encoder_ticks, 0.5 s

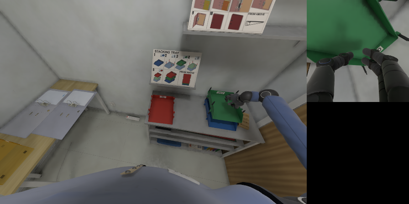R joints 22 54 -18 93 -60 -48 53, 834 -617 228, 52 -19 -83, 78 51 37, 23, tips 0 -24 176, 15 22 178, -15 22 178. Torso joints 927. Base. Camera 131 1 978, 62 10 -78, 15 -99 -1
2295,2663,1846,3106,1366,1506,2656,23,0,-24,176,15,22,178,-15,22,178,927,0,0,2048

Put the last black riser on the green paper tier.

2307,2688,1845,2972,1446,1579,2531,23,0,-25,176,15,23,178,-15,22,178,927,0,0,2048
